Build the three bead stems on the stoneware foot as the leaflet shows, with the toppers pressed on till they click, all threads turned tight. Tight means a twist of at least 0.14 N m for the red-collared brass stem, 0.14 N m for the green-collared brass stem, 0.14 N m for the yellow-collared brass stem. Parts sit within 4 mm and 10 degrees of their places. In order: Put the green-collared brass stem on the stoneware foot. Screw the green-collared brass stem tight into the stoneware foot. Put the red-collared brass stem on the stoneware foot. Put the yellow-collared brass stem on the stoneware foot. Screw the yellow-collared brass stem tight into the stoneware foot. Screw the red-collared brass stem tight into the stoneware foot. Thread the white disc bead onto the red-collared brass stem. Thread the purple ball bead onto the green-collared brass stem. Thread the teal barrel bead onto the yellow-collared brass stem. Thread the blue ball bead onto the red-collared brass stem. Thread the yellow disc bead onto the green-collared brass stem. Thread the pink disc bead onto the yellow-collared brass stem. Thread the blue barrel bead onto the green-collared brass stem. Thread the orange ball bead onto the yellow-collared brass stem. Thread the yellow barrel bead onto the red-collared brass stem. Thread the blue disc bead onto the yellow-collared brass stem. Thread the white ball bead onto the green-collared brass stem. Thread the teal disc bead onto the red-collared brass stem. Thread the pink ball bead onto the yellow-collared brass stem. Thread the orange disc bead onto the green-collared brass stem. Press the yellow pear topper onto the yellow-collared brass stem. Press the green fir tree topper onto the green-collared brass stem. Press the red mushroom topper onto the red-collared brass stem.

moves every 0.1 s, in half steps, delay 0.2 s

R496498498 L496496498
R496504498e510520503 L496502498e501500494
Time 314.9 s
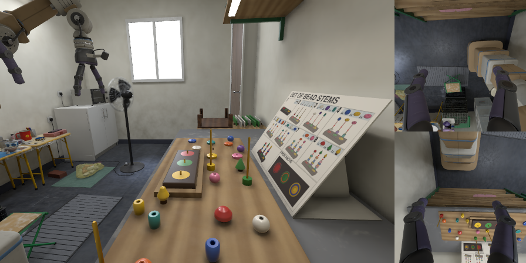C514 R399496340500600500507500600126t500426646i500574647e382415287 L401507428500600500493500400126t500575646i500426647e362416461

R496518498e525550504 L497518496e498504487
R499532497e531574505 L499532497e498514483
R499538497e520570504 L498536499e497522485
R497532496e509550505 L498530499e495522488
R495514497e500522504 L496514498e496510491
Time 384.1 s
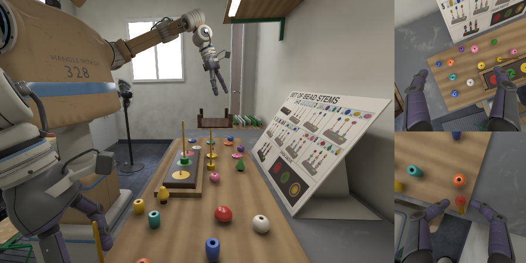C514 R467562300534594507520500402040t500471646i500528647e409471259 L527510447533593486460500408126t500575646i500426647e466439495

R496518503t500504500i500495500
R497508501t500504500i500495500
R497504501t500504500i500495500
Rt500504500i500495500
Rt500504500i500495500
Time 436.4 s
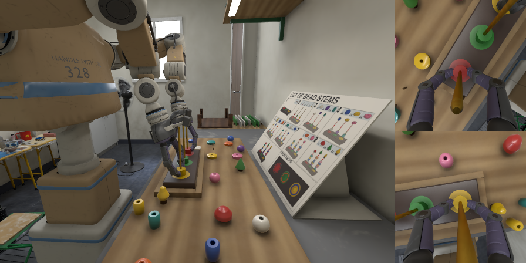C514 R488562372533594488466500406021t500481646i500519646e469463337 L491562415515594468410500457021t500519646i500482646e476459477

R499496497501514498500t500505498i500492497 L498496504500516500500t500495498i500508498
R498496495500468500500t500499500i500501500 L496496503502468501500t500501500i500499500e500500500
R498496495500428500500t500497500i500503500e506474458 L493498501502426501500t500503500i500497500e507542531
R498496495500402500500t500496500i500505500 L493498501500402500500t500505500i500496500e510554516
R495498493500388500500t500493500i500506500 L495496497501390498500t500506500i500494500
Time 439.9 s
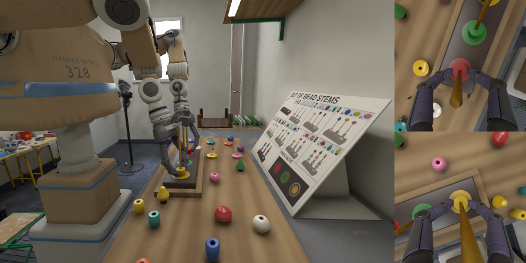C514 R488562372533593487466499406027t500479646i500522647e468462344 L490562415515594468410499457027t500522646i500478646e476455477

R498498490502390501500i500503500e496502383 L496498491501390498500t500502500
R499498493502388501500t500504500i500495500e490518382 L496496491501388498500t500496500i500504500
R501498494502388501500i500495500e483528387 L497496492501386498500
R505496496502392501500t500504500i500495500 L497496492501390498500t500496500
R504498497502408501500t500504500i500495500 L497498496503408499500t500496500i500504500
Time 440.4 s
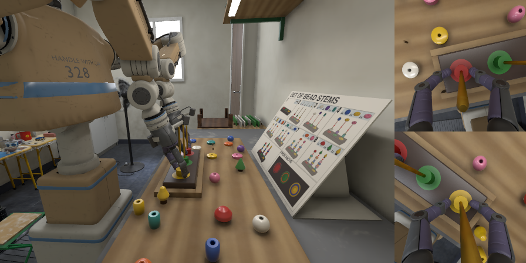C514 R488561372528594521560499420033t500475646i500525647e468459318 L490561415535594494486499401032t500524646i500476646e476462461

R502496501503436499500t500504500i500495500 L498498499502438501500t500496500i500504500e483506446
R498496504501486498500t500499500i500495500 L496498503500486500500t500496500i500504500
R496498503500534500500t500503499i500494498 L497496505501534498500t500496499i500506498
R493498505499574502500t500512496i500484494 L498498508500574500500t500489496i500517494
R492498507499598502500t500519493i500474488 L498498508500598500500t500481492i500526488
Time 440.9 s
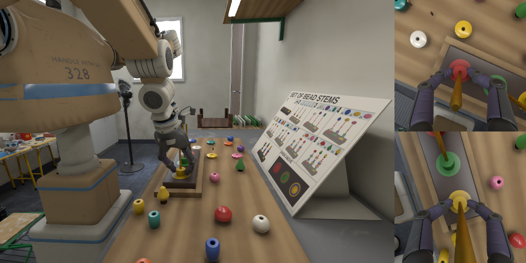C514 R488561371515593533591500458025t500478646i500520647e465461307 L490561414533594513535500406024t500521646i500480647e473464446

R494498508498610499500t500520492i500471486 L498498508499610502500t500480491i500528487
R496498507498610499500t500520492i500470486 L498498508499610502500t500479491i500528487e512486601
R496498507498610499500 L498498508499610502500
R498498508498614499500e506502618 L501498507498614499500
R499498506498614499500 L501498507497614501500
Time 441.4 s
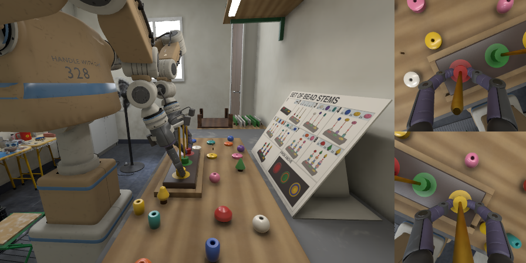C514 R488562372534594509525501403021t500481646i500518646e468463320 L491562414530594483450500413021t500519646i500482646e476460464

R501496507498610499500e492512597 L502498505499610502500
R500496504498592499500e490508576 L501498503500592500500e496482507
R499496502498560499500t500515494i500477490e488496553 L499498502500562500500t500484494i500522491e494452456
R498496499500512500500t500505498i500492497 L498496504500514500500t500495498i500508498
R497496496500466500500t500499500i500501500 L496496503500468500500t500501500i500499500e500500504
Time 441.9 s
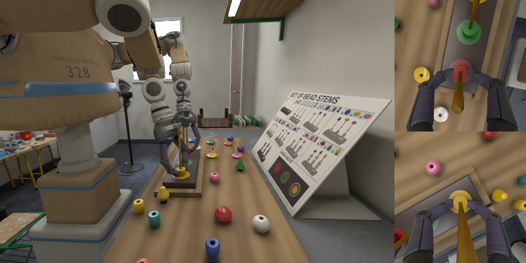C514 R488562372528593478439500421021t500481645i500518647e468464345 L491562414505593464401500486021t500519646i500482646e476457478

R497496496500426500500t500497500i500503500 L493498501500426500500t500503500i500497500e507540531
R497498494500402500500t500495500i500504500 L493498501500400500500t500505500i500496500e509550518
R497498494500392500500t500493500i500507500e505474417 L494498499500392500500t500506500i500494500
R497498492502388501500t500495500 L495496493500388500500i500495500
R498498490502388501500t500498500i500503499e497504381 L496496491503386499500t500502500
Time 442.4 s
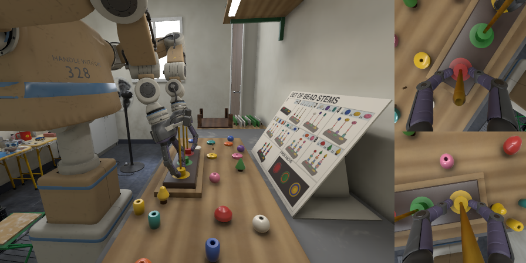C514 R488562372535593494484499401030t500476646i500523647e468460340 L491562415521593471419499441030t500524646i500478646e476458478

R500498491502388501500t500504500i500494499e490520377 L496498491503386499500t500495500i500505500
R501498494502390501500i500495500e484518397 L497498492501388498500t500495500i500505500
R504496497502392501500t500504500i500496500 L497496494501392498500t500495500i500505500
R503496499502410501500t500504500i500496500 L497496496501412498500t500495500i500505500
R502496501503434499500t500504500i500495500 L498498499501434498500t500495500i500505500
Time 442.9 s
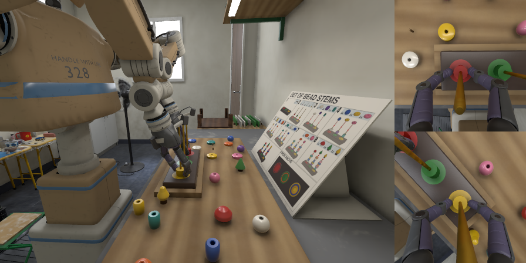C514 R488562371523594526575500434029t500476646i500523646e467459314 L491562414535594502507499400028t500523646i500478647e476462456

R499496502501464498500t500504500 L497498501500464500500t500499500i500501500e488504467
R499498502500488500500t500503499i500496499 L496498503500488500500t500492497i500512496
Rt500510496i500484494 Lt500484493i500523490
Rt500518492i500474488 Lt500479491i500530486
Rt500520491i500471486 Lt500480491i500528486
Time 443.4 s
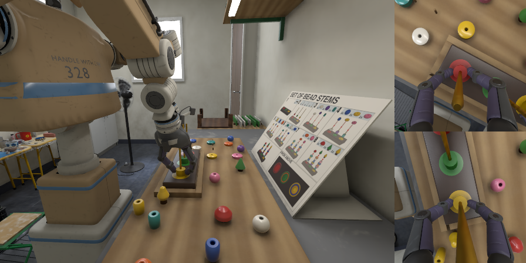C514 R488561371511593534595500468024t500479646i500520647e465459308 L490562414532593516545500411023t500520646i500480647e473464445

Rt500520492 Lt500479491i500529486
R496496503500506500500t500517493i500475489 L496496503500506500500
R496496503500516500500t500511496i500484494 L496496503500516500500
R496496503500530500500t500508498i500487496 L498496504500530500500
R496496503498544499500 L497496505500544500500
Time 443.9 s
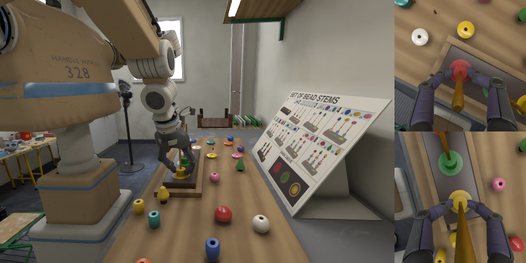C514 R488562371512593534594500466022t500481645i500519646e465459308 L491562414532593515543500410021t500519646i500481646e473464445

R495498504498552499500 L497496505500554500500
R495498504500556500500 L497496505500556500500
R495498504500556500500 L497498505500556500500
R495498504500556500500t500510496i500486495 L497498505500556500500
R495498504498556499500e511498549 L497496505500556500500
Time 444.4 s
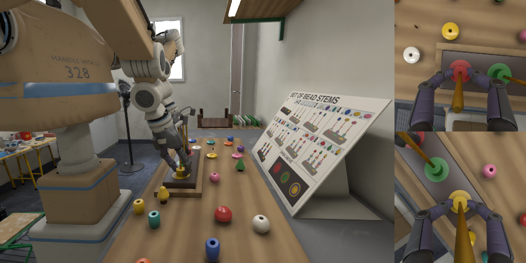C514 R488562371525593526572500430023t500480646i500519646e466460310 L491562414536593501502500400021t500519646i500481646e475462452

R497498505498556499500 L497496505500556500500
R498496504500548500500 L499496506500550500500
R498496504500534500500 L500496504500536500500
R498498499500496500500t500511497i500484494 L498498499500494500500
R498498499
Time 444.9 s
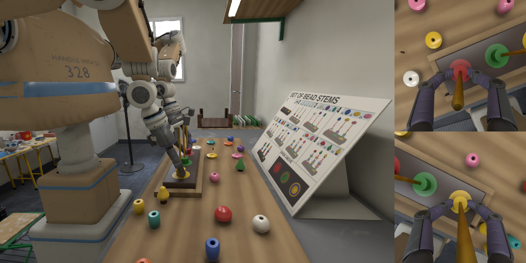C514 R488562372534594511531500405023t500480645i500519646e468461323 L491562414532593484455500411021t500520646i500482646e477459466

hold
Rt500511496
hold
hold
R497496501501508498500t500509497i500487496
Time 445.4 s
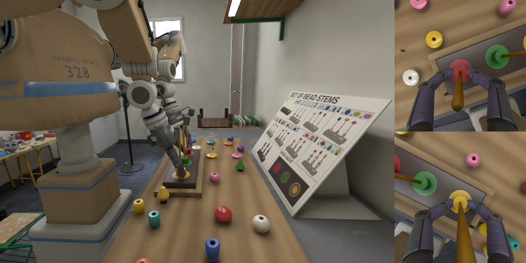C514 R488562372533594513538500407022t500480646i500519646e468461321 L491562414533593486462500407021t500519646i500482646e476460464

R496496503501520498500
R498496504498528499500
R498496504500532500500
R497496501500532500500
R497498501500532500500i500484494
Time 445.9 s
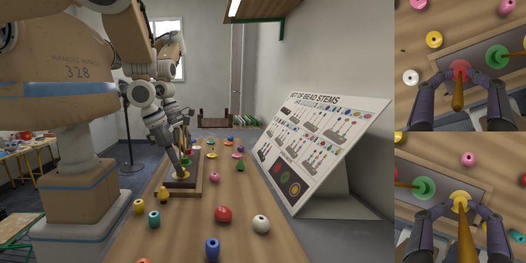C514 R488561372535593508524500403023t500480646i500520647e469461324 L491562414533593486462500407021t500519646i500482646e476460464

R499498502498534499500
R499496502498534499500
R499496502500540500500
R498498504501548498500t500511496i500483494
R498496504501552498500
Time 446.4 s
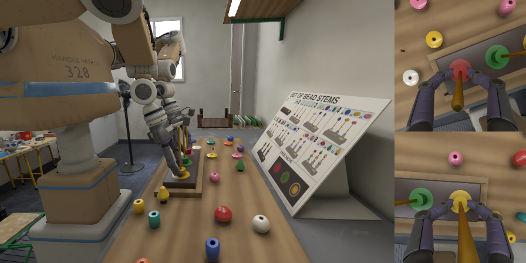C514 R488561372536593497493500400023t500480646i500519646e469462332 L491562414533593486462500407021t500519646i500482646e476460463

R498496504500554500500t500512496i500482493
R499498502500554500500t500513495i500480492e492494550 Li500527488
R499496502498552499500t500514495i500479492
R499496502498546499500t500515494i500477490
R497496501500532500500t500513495i500481492
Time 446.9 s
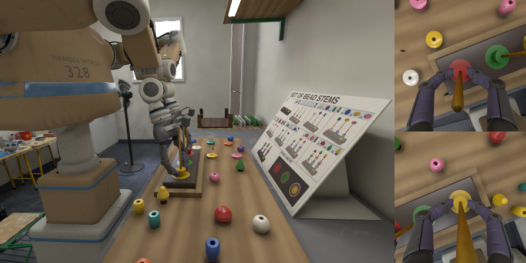C514 R488562372531593482449500414022t500481646i500519646e468464343 L491562414533593486462500407021t500519646i500482646e476460463

R496496498500498500500t500505499i500492498
R497496496500468500500t500499500i500501500
R498498499500506500500t500497500i500503500
Rt500495500i500505500
R496498503t500494500i500507500
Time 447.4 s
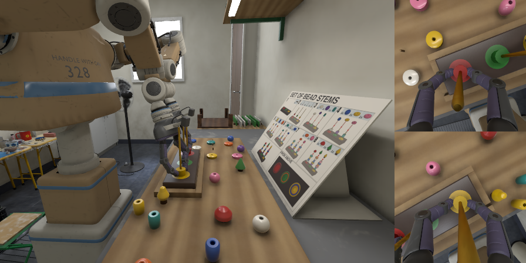C514 R488561372530593479444500417025t500479646i500520647e467463346 L491562414533593486462500407021t500519646i500482646e476460463

Rt500496500
Ri500503500
hold
R498498499501498498500
R498498499501496498500
R498498499500484500500
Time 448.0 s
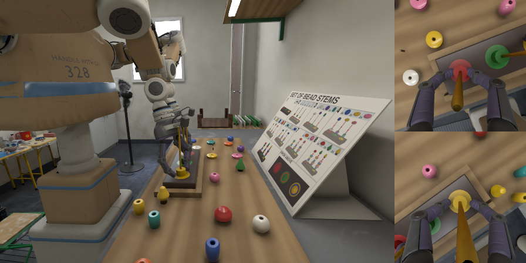C514 R488561372527593476434499425037t500473646i500527647e467465348 L491562414533593486462500407021t500519646i500482646e476460463

R496498498500470500500
R496496495500452500500
R494496495502440501500t500505500i500495500
R496496495500444500500
R497498496500460500500t500505500i500495500
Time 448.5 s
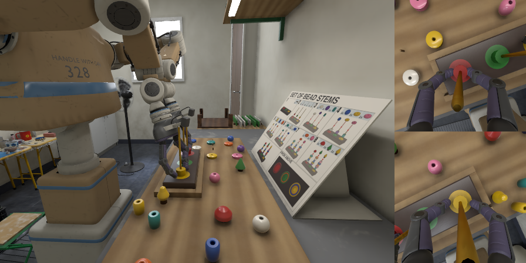C514 R488562372532593482452500412037t500473646i500527647e468463344 L491562414533593486462500407021t500519646i500482646e476460463

R496498498500478500500t500505500i500495500
Rt500499500i500495500
Rt500499500i500495500
R498498499500500500500t500502499i500498499
Rt500511497i500488495
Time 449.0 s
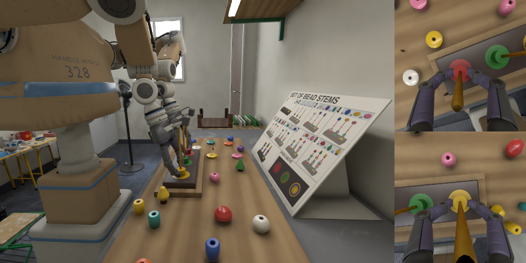C514 R488561372536593493481500402025t500478646i500520647e469461338 L491562414533593486462500407021t500519646i500482646e476460463

Rt500518494i500477490
Rt500522491i500471486
hold
Ri500471486
hold
hold
R497498496
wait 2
R498496499500520500500 L497496501500520500500
R498498499500538500500 L499496502500538500500
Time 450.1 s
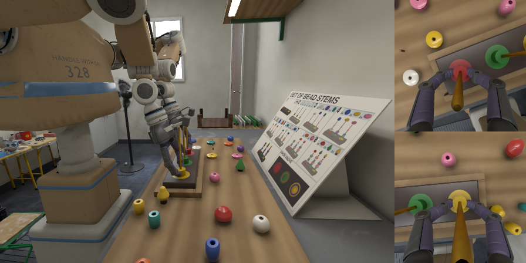C514 R488562372536593493481500402021t500480646i500517646e469461337 L491562414533593486462500407021t500519646i500482646e476460463

R498498499500532500500 L499496502500530500500
hold
hold
R499498497500508500500
R498498499500516500500
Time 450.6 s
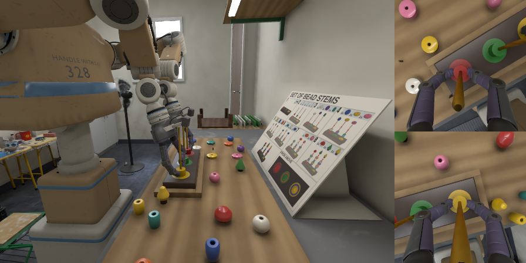C514 R488562372533593487464500407021t500480646i500517646e468462341 L491562414530593481447500415021t500519646i500482646e477459468

hold
R498498499498506499500
hold
R499498497500502500500
hold
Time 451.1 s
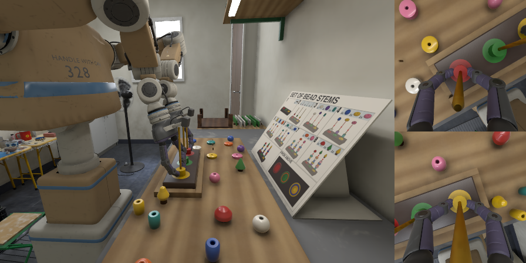C514 R488562372533593485458500409021t500480646i500517646e468463342 L491562414530593481447500415021t500519646i500482646e477459468

hold
Rt500516494i500478491 Lt500484493i500521492
Rt500505498i500492497 Lt500494498i500507498
Rt500499500i500501500 Lt500501500i500499500
Rt500497500i500503500 Lt500503500i500497500
R498498499t500496500i500505500 L498498499500502500500t500504500i500495500
Rt500492500i500510500 Lt500508500i500491500
Ri500508500 Lt500506500i500493500
